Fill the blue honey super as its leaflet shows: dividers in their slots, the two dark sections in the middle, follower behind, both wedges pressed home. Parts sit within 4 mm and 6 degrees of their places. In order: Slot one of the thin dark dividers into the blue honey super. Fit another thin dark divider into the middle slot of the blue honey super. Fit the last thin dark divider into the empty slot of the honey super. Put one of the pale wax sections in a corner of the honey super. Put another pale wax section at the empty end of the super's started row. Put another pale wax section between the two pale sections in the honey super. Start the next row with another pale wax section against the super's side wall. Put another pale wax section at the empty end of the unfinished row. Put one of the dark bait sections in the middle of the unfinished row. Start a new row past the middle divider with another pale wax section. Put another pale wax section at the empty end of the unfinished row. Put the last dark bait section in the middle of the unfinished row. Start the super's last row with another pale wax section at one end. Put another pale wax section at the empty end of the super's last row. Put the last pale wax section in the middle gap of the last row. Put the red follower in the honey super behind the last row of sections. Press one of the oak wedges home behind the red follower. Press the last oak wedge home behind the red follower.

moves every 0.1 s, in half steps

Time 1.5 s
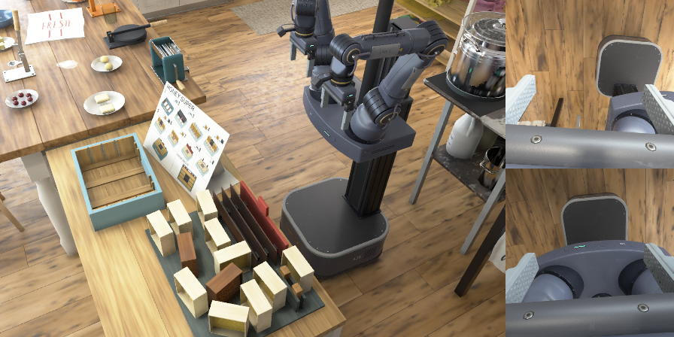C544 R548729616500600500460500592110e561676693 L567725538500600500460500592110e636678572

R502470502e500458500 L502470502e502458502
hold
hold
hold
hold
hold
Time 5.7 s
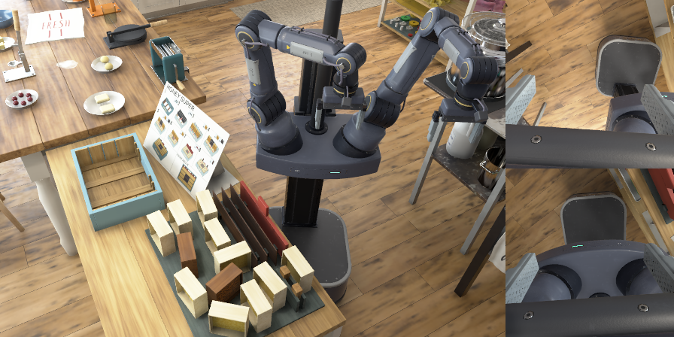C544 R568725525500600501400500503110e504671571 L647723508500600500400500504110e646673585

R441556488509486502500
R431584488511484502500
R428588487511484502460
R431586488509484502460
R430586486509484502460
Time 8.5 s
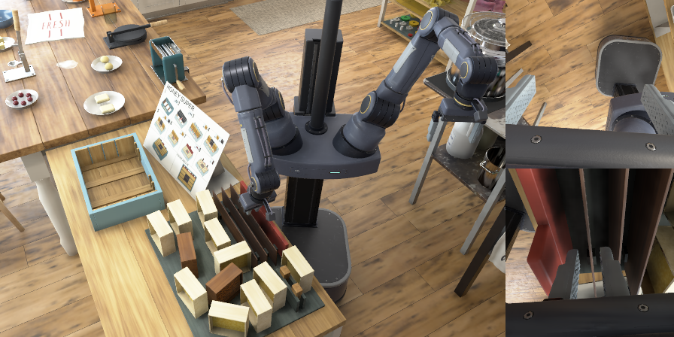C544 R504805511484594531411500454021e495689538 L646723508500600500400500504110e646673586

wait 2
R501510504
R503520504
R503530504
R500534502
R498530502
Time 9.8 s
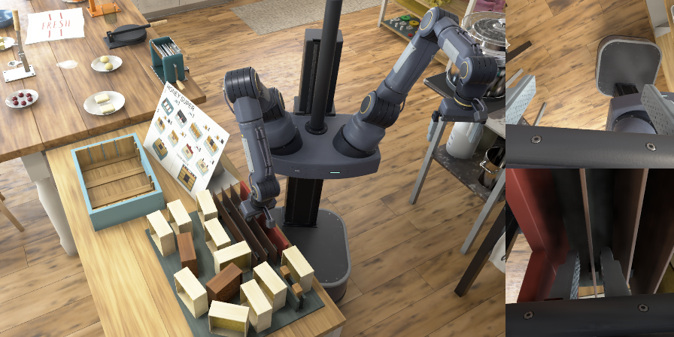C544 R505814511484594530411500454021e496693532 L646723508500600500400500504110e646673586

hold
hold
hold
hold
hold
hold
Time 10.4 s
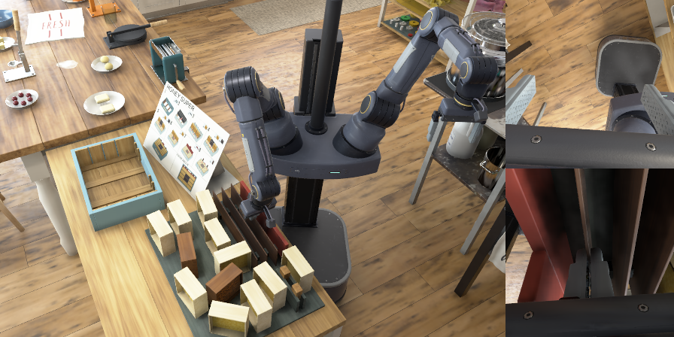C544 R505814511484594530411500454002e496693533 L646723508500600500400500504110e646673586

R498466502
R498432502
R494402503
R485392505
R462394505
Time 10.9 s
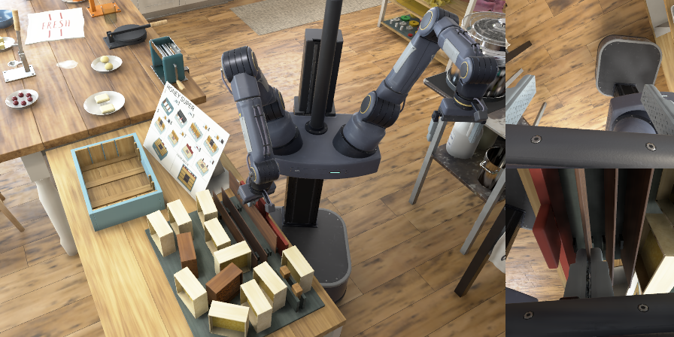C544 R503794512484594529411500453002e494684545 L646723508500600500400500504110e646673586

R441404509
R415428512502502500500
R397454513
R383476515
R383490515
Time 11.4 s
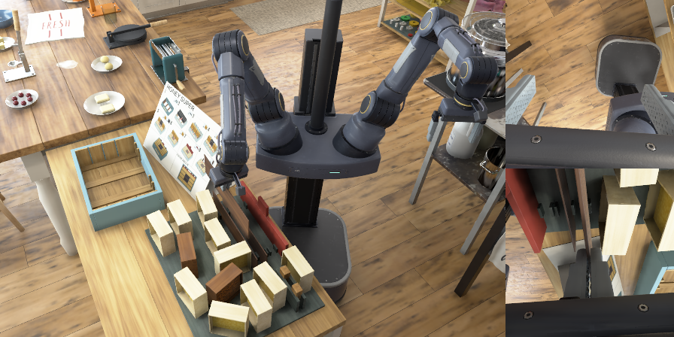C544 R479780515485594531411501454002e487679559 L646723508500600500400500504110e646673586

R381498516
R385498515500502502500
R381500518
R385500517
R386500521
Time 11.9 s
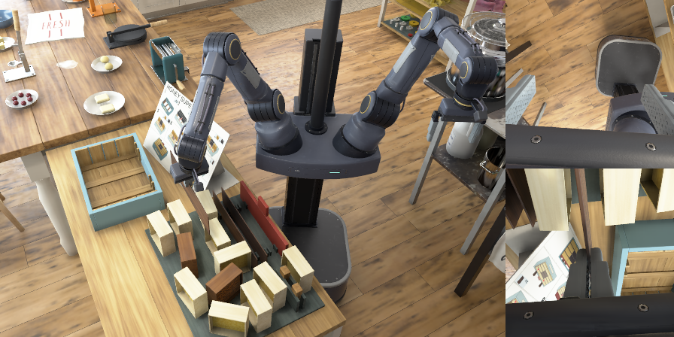C544 R449780519485594531411501455002e481681561 L646723508500600500400500504110e646673586

R385500525
R388502531500502502500
R386504535
R391506538
R392506544
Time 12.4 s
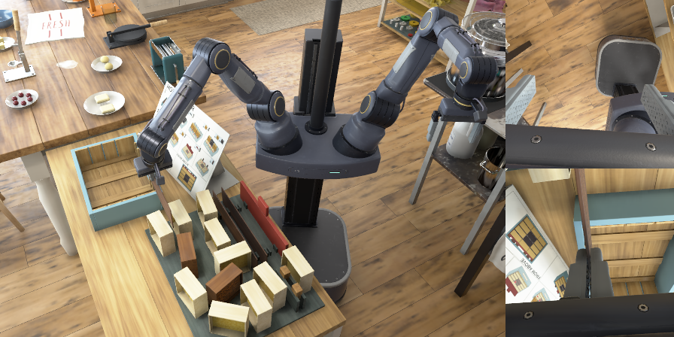C544 R420782527485594532410501456002e474686560 L646723508500600500400500504110e646673586

R393506550
R394506552500502502500
R396508556
R399510557
R399510559
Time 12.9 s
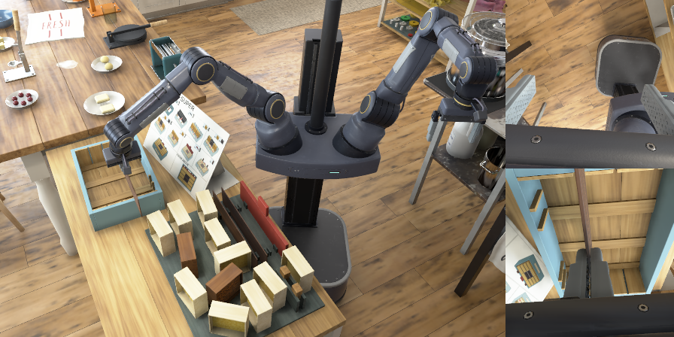C544 R393784541485594532410500457002e463694559 L646723508500600500400500504110e646673586

R399508559
R397508560500502502500
R401508557
R405510556
R417510548
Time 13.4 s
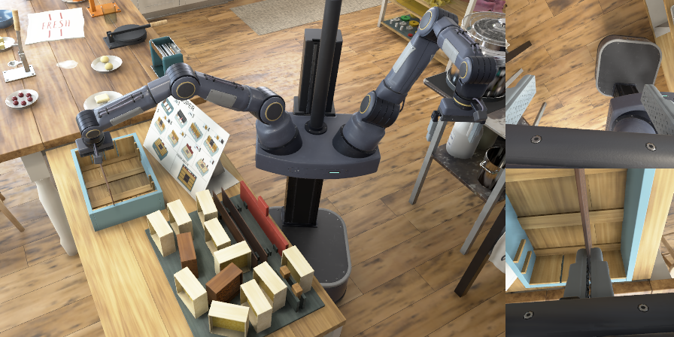C544 R368787555485593532409500458002e449710561 L646722508500600500400500504110e646673585

R443516535
R471520520
R489514508
hold
hold
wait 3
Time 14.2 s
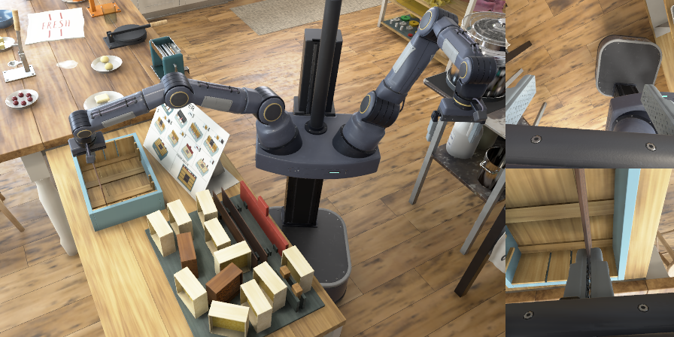C544 R362791559485593532409500458002e444719563 L646722508500600500400500504110e646673585

R504496501
hold
hold
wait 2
R502502502
R504506501
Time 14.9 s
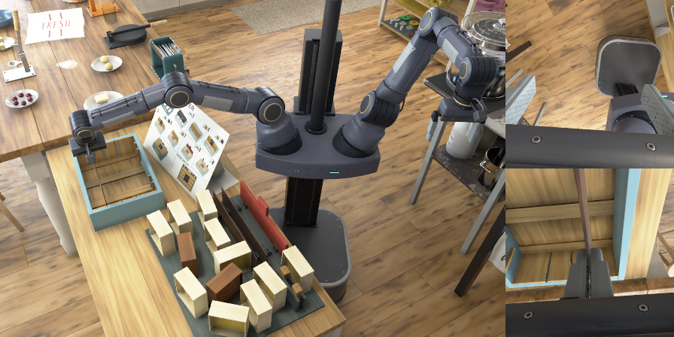C544 R362791559485593532409500458002e444719563 L646722508500600500400500504110e646673585

R504510501
R504508501
R502508500
R502508502498500500500
R502510502
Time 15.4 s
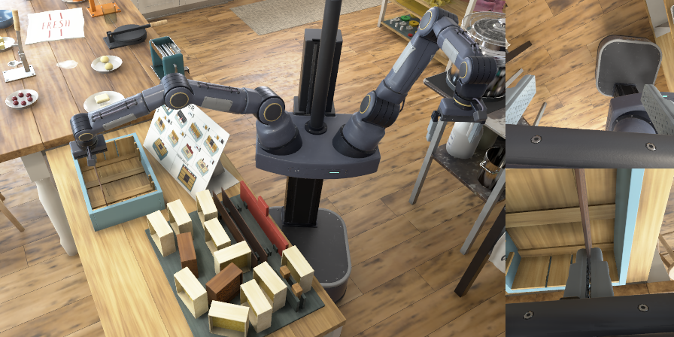C544 R362794558485593532409500458002e444720563 L646722508500600500400500504110e646673585

R501508504
R501506504498500498500
hold
hold
hold
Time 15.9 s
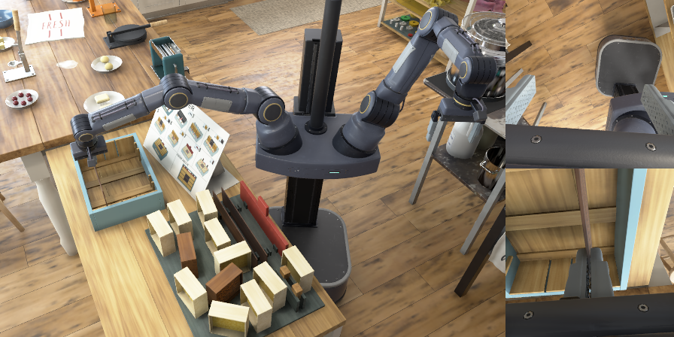C544 R362796559485594531409500458002e443720563 L646722508500600500400500504110e646673585

R502512502
R502528502
R503544504
R500550502
R502556502
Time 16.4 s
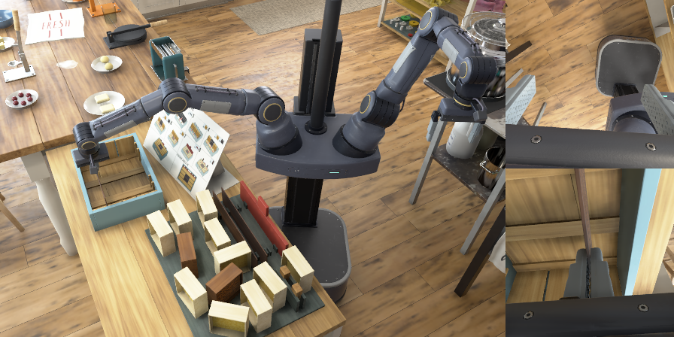C544 R362805559486594531409500458002e442724563 L646722508500600500400500504110e646673585

R502554502
R503544504
R503530504498500500519
R502516502
hold
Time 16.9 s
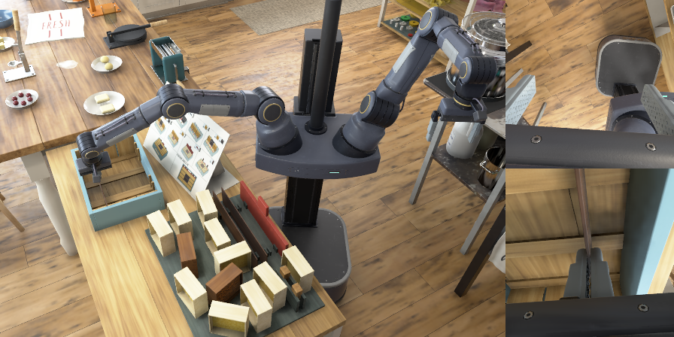C544 R362814559485594530409500458003e440729562 L646722508500600500400500504110e646673585

hold
hold
hold
hold
hold
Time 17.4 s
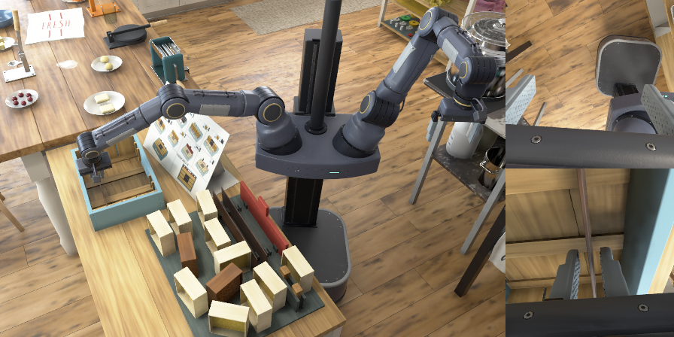C544 R362814559486594530409500458021e440729562 L646722508500600500400500504110e646673585

R500464502
R502428502
R508396499
R522390496
R544394486498500498500
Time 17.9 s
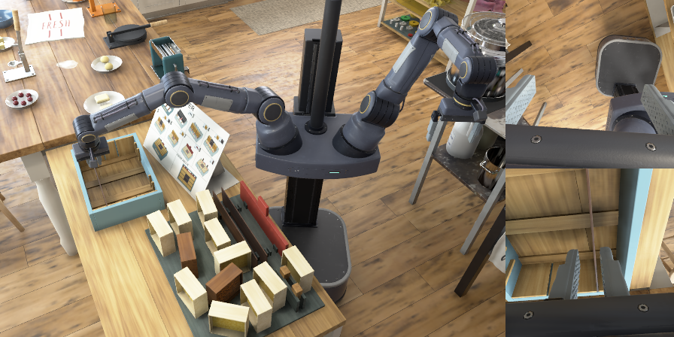C544 R364794558485594530409499458021e444718563 L646722508500600500400500504110e646673585

R569414477495500497500
R592442467493500497500
R605474462493500497500
R614498459493498495500
R613510461493498495500
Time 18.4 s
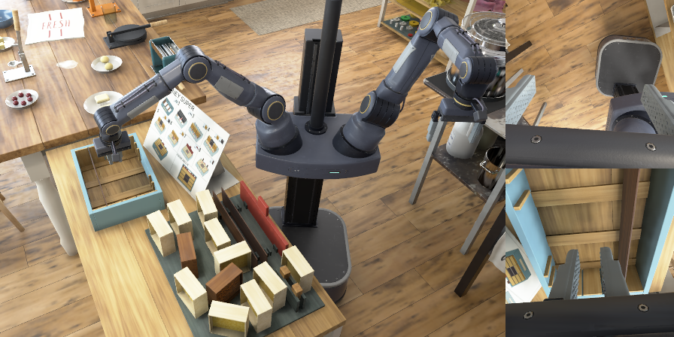C544 R389785548487596525410499457021e458696565 L646723508500600500400500504110e646673585

R615516461493500495500
R614516459493500495500
R614516459493500495500
R616518458493498493500
R613518461493498495500
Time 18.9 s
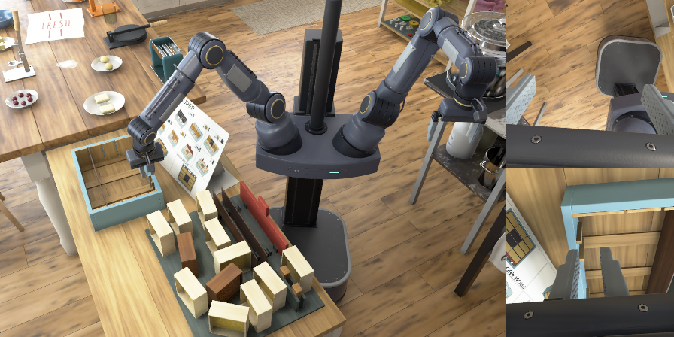C544 R417790537491598519410500456021e469686567 L646723508500600500400500504110e646673585

R613518461491498496500
R612516459491500496500
R612516459493500495500
R614516459493498495500
R613516461493498495500
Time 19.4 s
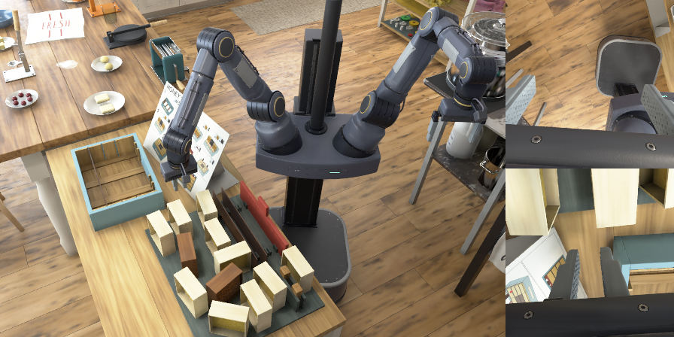C544 R446794526493599512411499455021e476681568 L646723508500600500400500504110e646673585

R611516461491498496500
R614518459491500494500
R612518459493500495500
R614518459493498495500
R614518459493498495500
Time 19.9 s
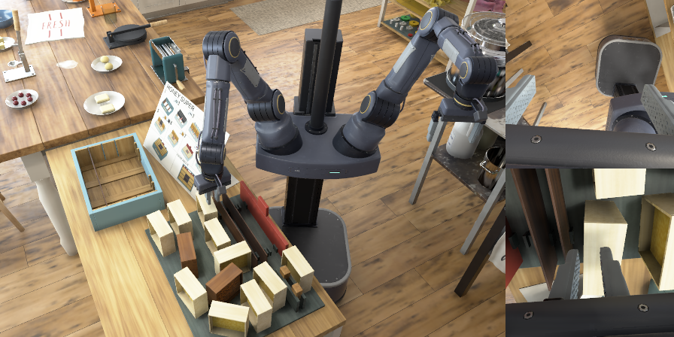C544 R475799515497600505411500454021e481681563 L646723508500600500400500504110e646673585

R613516461491498496500
R603516463493498495500
R590516469493498495500
R565522476
R535524490
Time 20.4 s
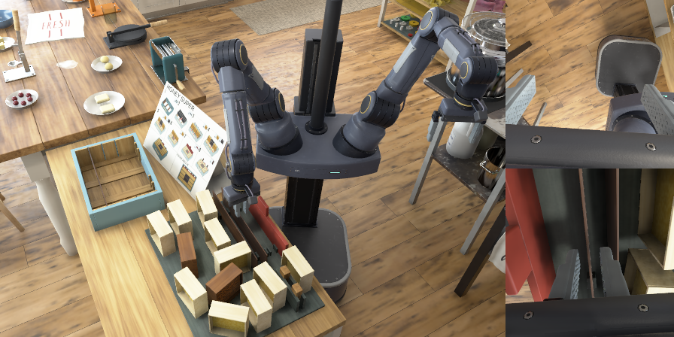C544 R497804506499600501412500453021e486682553 L646723508500600500400500504110e646673586

R514516497
hold
R500500502
hold
hold
R498508502e491506496
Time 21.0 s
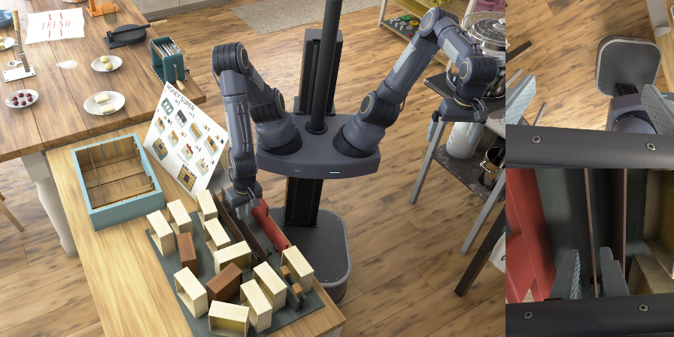C544 R498806506500600500412500453021e487684550 L646723508500600500400500504110e646673586

R498518502
R498528502
R500532500
R500532502
R500524502
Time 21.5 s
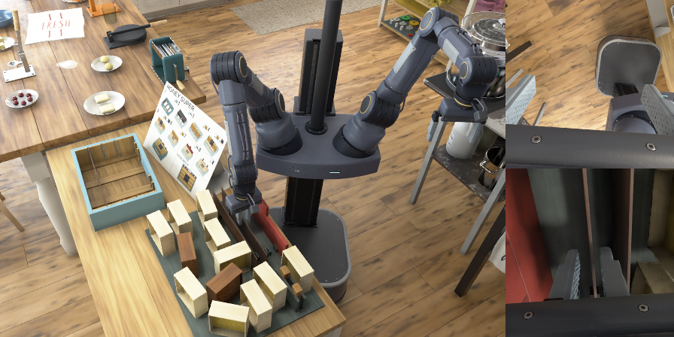C544 R498814506500600501412500453021e486687545 L646723508500600500400500504110e646673586

R498512502
hold
hold
R500498502498500500479
hold
hold
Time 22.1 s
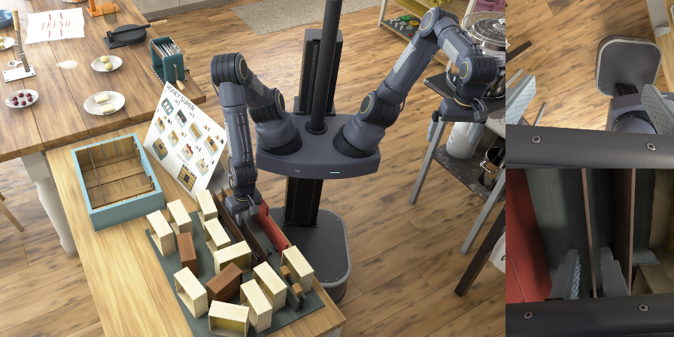C544 R497815506500600500411500453014e486688544 L646723508500600500400500504110e646673586

R500500502
hold
hold
hold
hold
R500466502
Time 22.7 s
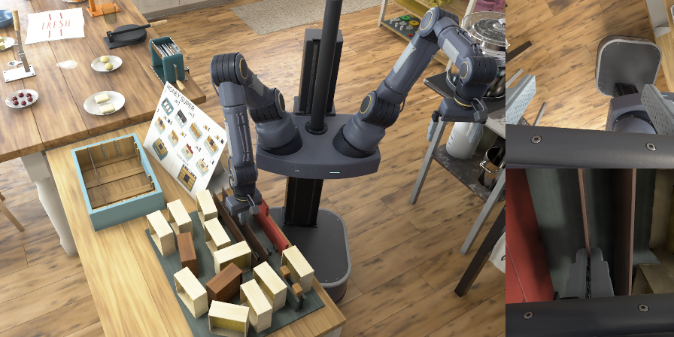C544 R498814506500600500412500453002e486688544 L646723508500600500400500504110e646673586

R498432502
R494400503
R487394506
R467394510
R444404516502502500500
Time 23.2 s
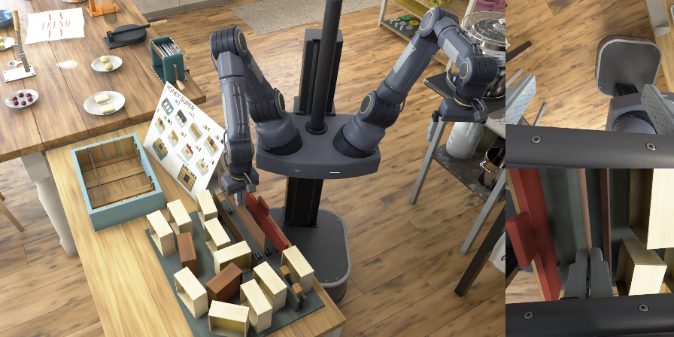C544 R493789508500600499412499453002e485678563 L646723508500600500400500504110e646673586

R417428525
R402454530
R388474533500502500500
R386488533
R384498535
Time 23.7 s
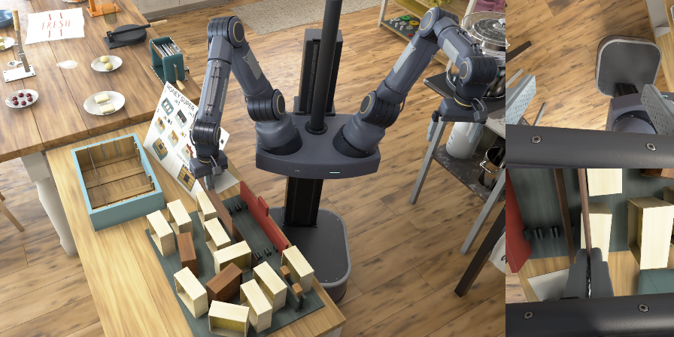C544 R467781515500600500411500455002e483676576 L646723508500600500400500504110e646673585

R384498535500502502500
R386500535
R386498535
R388498533
R386498535500502502500
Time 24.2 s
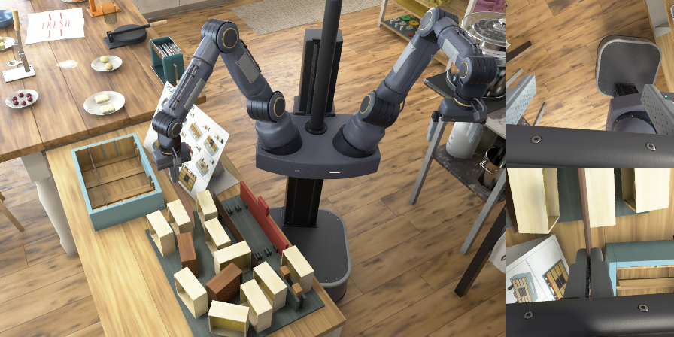C544 R438781524500600500411500455002e479678575 L646723508500600500400500504110e646673585

R390500534
R388500535
R386498535
R391500538500502502500
R393502546
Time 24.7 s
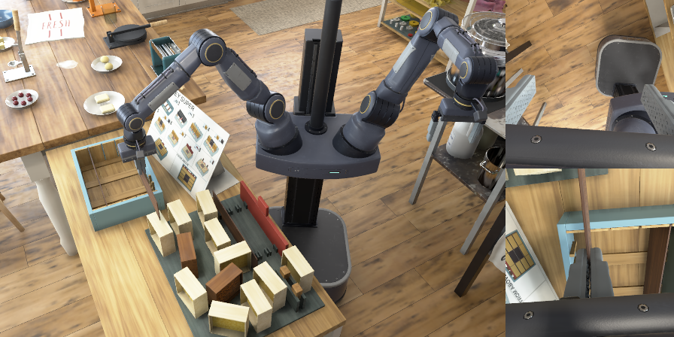C544 R410781533500600501410500457002e470685570 L646723508500600500400500504110e646673585

R398506553
R402510563500502502500
R407514572
R417516578
R422518583
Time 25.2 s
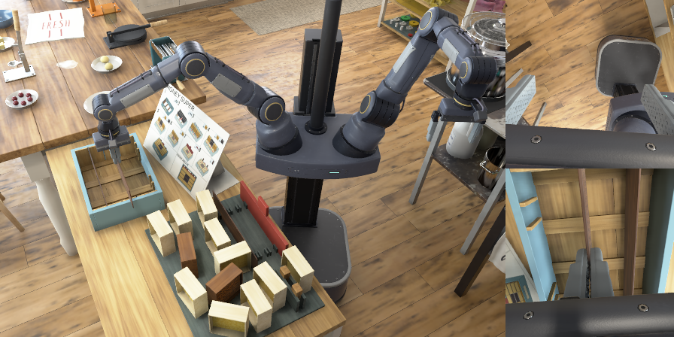C544 R386785550499600501410500457002e457696570 L646723508500600500400500504110e646673585

R429518580500502500500
R440518570
R458522550
R479524528500500502500
R492516512
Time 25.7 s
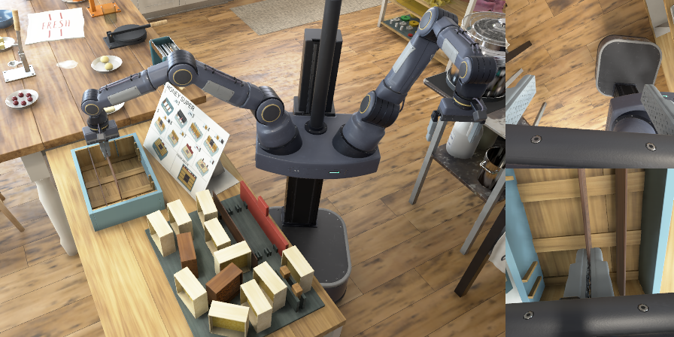C544 R374791563499600501409500458002e448706574 L646722508500600500400500504110e646673585

hold
hold
hold
R502500502
R502504502
R502508502
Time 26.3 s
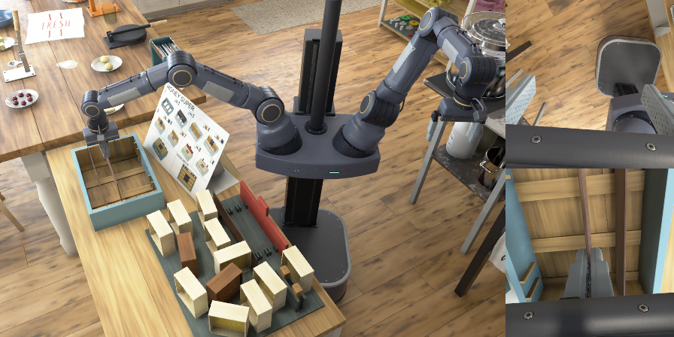C544 R374792563499600501409500458002e448706574 L646722508500600500400500504110e646673585

R502510500
R502508500
R504508499
R502508502
R502510502
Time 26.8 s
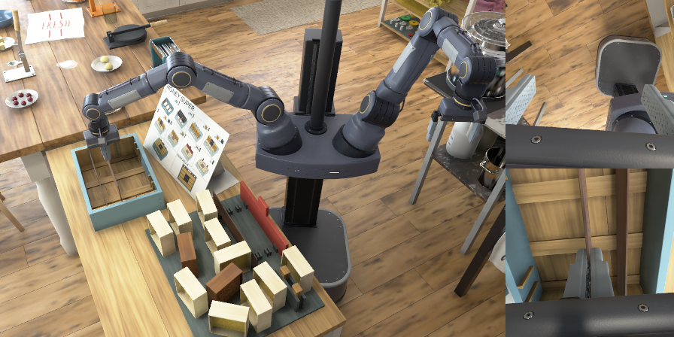C544 R374795563499600501409500458002e447707573 L646722508500600500400500504110e646673585

R501510504498500498500
R501508504
hold
hold
hold
R502512502
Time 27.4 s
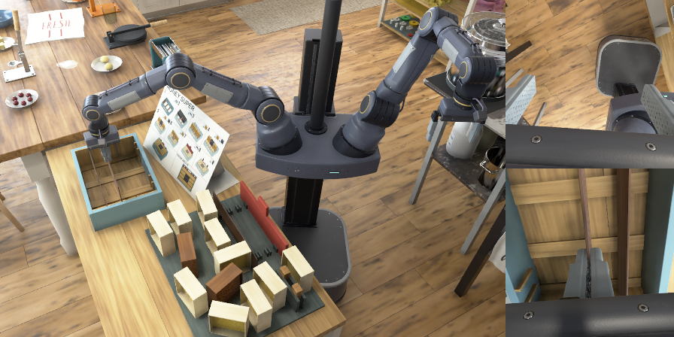C544 R374797563500600500409500458002e446709574 L646722508500600500400500504110e646673585

R502526502
R502544502
R500550502
R502556502498500500500
R502554502
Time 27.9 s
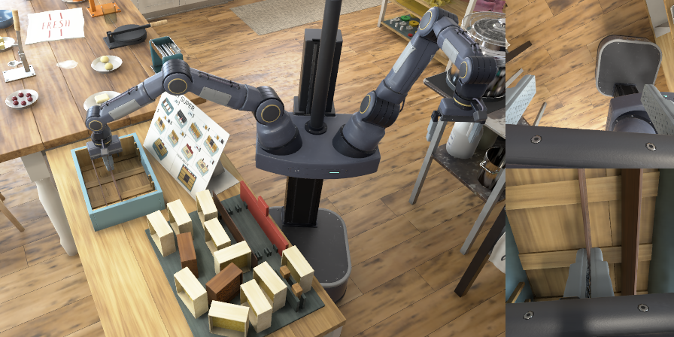C544 R374809563500600500409500458002e443714573 L646722508500600500400500504110e646673585

R502546502
R500532502500500500519
R500516502
hold
R502500502
hold
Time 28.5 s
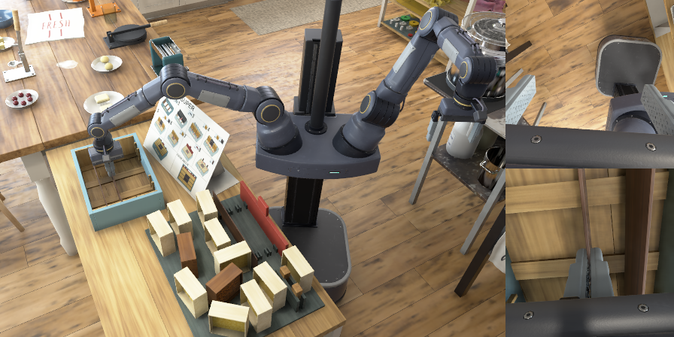C544 R374815563500600500409500458002e441718573 L646722508500600500400500504110e646673585

hold
hold
hold
hold
hold
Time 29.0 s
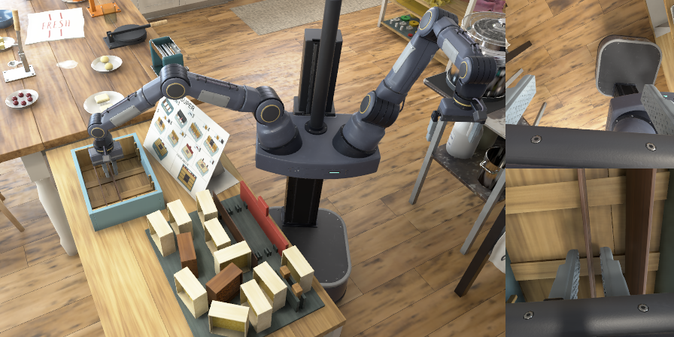C544 R374815563500600500409500458021e441718573 L646722508500600500400500504110e646673585

hold
R502464502
R504430499
R515404495
R532402488
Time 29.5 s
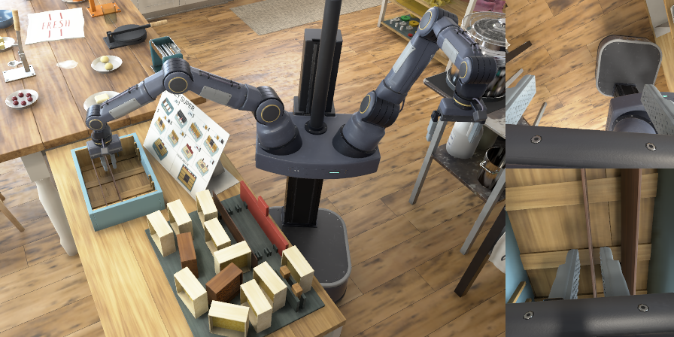C544 R375804563500600500409500458021e445711574 L646722508500600500400500504110e646673585

R560424471
R586456458500498500500
R600484449
R604494448
R604502448
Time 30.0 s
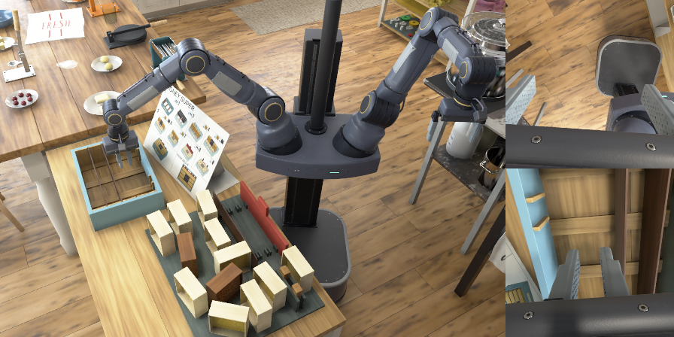C544 R395794552499600500410499457021e459693572 L646723508500600500400500504110e646673585

R606502448500498498500
R606502448
R606502448
R604502448500498500500
R604504448
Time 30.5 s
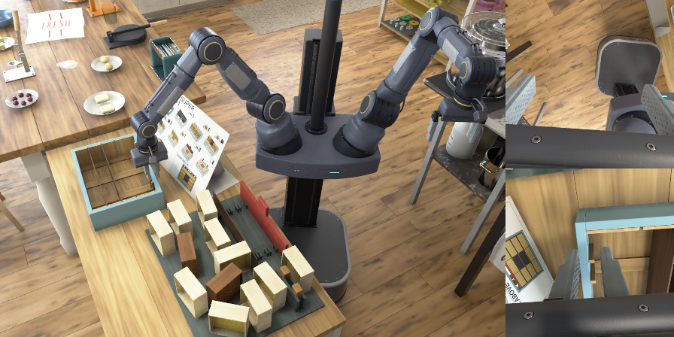C544 R421795538500600500410500456021e470684572 L646723508500600500400500504110e646673585

R608502448
R604502448
R604502448500498498500
R604504448
R604504448
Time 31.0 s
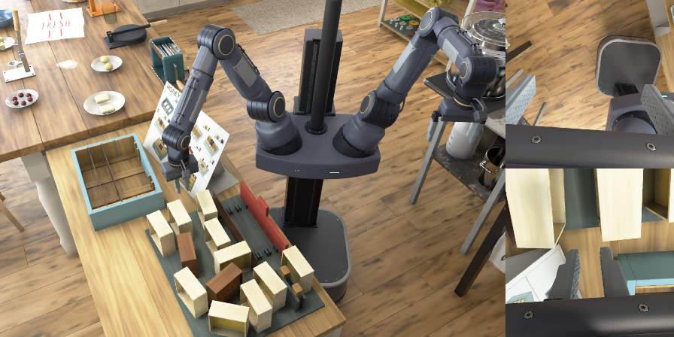C544 R448796524500600500411500455021e477680570 L646723508500600500400500504110e646673585

R602502449500498500500
R604502448
R606504448
R606504448
R603506451
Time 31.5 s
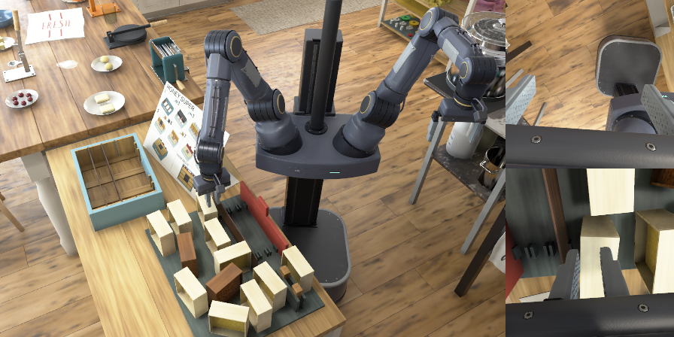C544 R475797510500600500411500454021e482680562 L646723508500600500400500504110e646673585

R588520458500498498500
R571536465
R541542480
R519538492498500500500
R504522501
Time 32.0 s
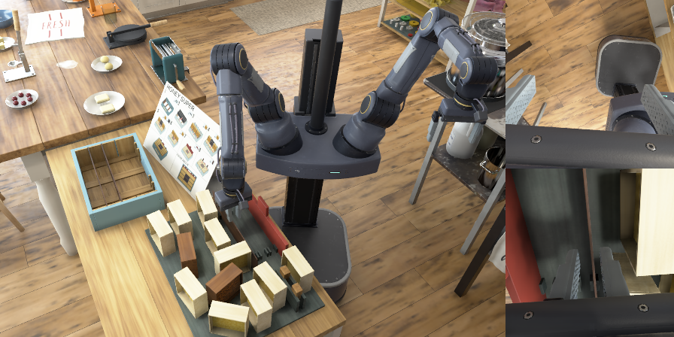C544 R490805502500600500411500454021e486684550 L646723508500600500400500504110e646673586

R500508502
hold
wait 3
R498500502
R496500503
hold
